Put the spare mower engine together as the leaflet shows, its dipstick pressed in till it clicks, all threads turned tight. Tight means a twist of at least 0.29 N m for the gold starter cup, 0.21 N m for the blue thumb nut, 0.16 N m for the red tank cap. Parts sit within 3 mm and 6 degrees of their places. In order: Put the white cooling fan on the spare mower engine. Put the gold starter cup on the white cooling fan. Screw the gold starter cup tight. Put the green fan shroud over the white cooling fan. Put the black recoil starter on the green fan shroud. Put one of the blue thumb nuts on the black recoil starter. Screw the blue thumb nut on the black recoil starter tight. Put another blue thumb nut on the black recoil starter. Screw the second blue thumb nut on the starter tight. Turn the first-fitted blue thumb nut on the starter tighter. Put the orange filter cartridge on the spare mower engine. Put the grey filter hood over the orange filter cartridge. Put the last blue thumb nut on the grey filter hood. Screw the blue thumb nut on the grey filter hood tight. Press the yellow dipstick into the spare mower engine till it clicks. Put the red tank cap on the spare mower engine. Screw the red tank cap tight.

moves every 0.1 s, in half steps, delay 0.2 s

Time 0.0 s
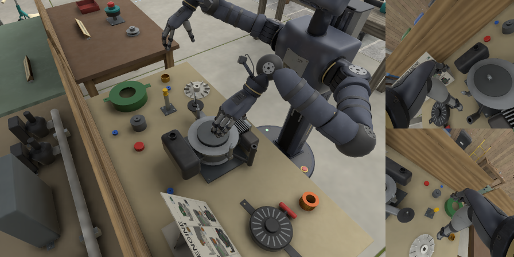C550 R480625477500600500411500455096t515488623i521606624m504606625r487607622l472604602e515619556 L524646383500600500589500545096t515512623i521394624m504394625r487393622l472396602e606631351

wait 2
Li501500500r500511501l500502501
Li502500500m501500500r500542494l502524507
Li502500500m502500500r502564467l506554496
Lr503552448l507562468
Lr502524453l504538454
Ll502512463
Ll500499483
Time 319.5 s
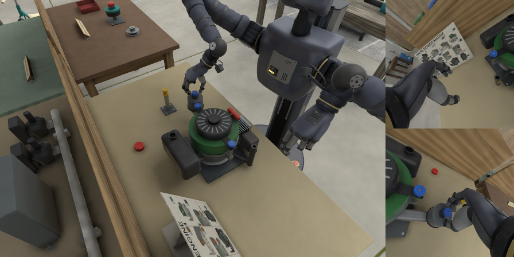C550 R494672456501600500404501473033t515523624i524571625m506571625r490541566l479539559e493602537 L568641357500600500579499561063t515492624i524415625m506415625r490460566l479461560e658629354

R498500502498414500500
R498500500500418500500e509540546
R498500500500420500500
R498500500500422500500e494540513
R498500500500422500500
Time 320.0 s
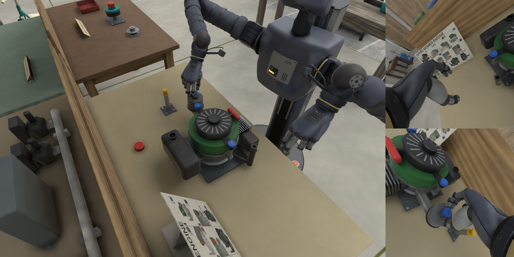C550 R494672456500600501460500408033t515523624i524571625m506571625r490540566l479539560e495617558 L568641357500600500579500561063t515492624i524415625m506415625r490460566l479461560e658629354

R498502502500420500500
R498500500500418500500
R500500500500410500500
R500500500500402500500
R500502498500398500500e470500422
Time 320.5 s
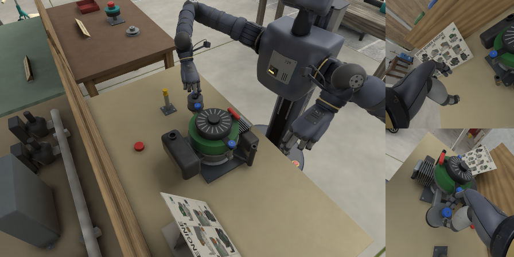C550 R493672456500600501534501406033t515523624i524571625m506571625r490540566l479539560e491624556 L568641357500600500579500561063t515492624i524415625m506415625r490460566l479461560e658629354

R500502498500396500500
R500502498500394500500e476496405
R500502498500394500500
R500502500502396500500e490496411
R500502500502402500500t500503501i500495500m500496500
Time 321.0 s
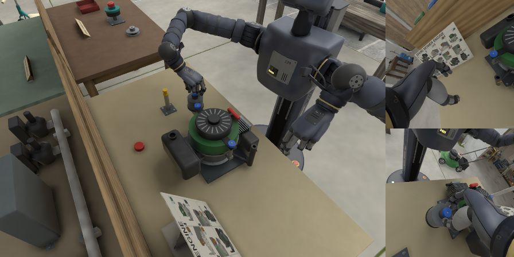C550 R494673456500600500597500476033t515523624i524571625m506571625r490540566l479539560e484625535 L568641357500600500579500561063t515492624i524415625m506415625r490460566l479461560e658629354

R500504500502426502500
R500504500500456502500t500504500i500495500m500495500e501494468
R500502502500480502500t500505500i500495500m500495500
Rt500505500m500495500
Rt500504500i499500500m500497500
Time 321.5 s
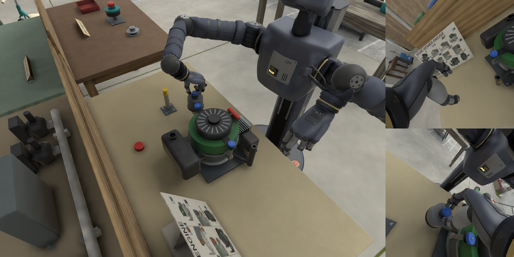C550 R494673456501600500587500550026t515526625i524566625m506567625r490540566l479539560e483625517 L569641356500600500579499561063t515492624i524415625m506415625r490460566l479461560e658629354

R498500500500508500500t501504499i499497499m500499499r500500499
R498500500500526500500t501511497i499494498m500496498r500500497l501501498
R500500502500548500500t502514495i499491497m499494497
R500500502500574500500t502513496r500500497l501500497e502502555
R500500502500594500500t503515496i498490498m499492498r500500497l500500498
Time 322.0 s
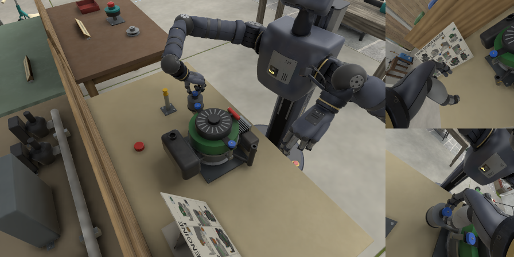C550 R494673456500600500590500544021t514529624i524565626m507564625r490540565l479539559e483625518 L569641357500600500579499561063t515492624i524415625m506415625r490460566l479461560e658629354

R500500502500600500500t503516496i498490498m500492498r500500497l500500498e512498589
R500500502498602500500r500500497l500500498
R500500502498602500500r500500497l501501498
R500500502500602500500t504517495l501501498e528500589
R502502502500602500500r500501497l500501498
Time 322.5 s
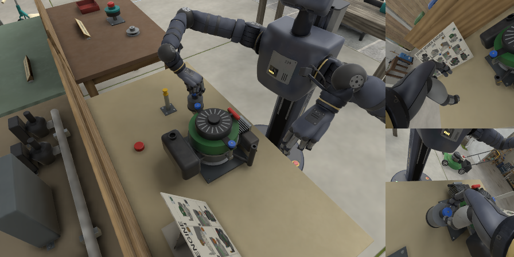C550 R494673456500600500592500462019t514529624i524564626m506563625r490540561l479540555e485625538 L569641357500600500579499561063t515492624i524415625m506415625r490460566l479461560e658629354

R502500502500600502500
R502500502498592502500l500500498e530484551
R502502500498584500500
R502500500500580500500r499501499l500501499
R504500501500578500500
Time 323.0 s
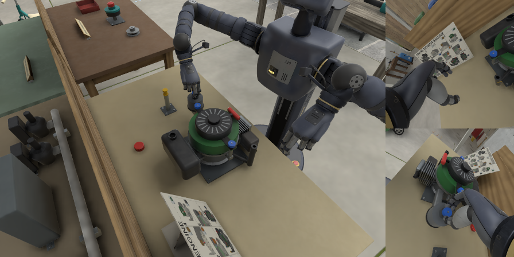C550 R493673456500600500523501403019t514529624i524564626m506563625r490541557l479541552e492624558 L568641357500600500579499561063t515492624i524415625m506415625r490460566l479461560e658629354

R504502501500580502500e498488490
R504502501502584502500r500502499e485494469
R502500498500586500500
R502502498500592500500
R502502498502598500500e481444404
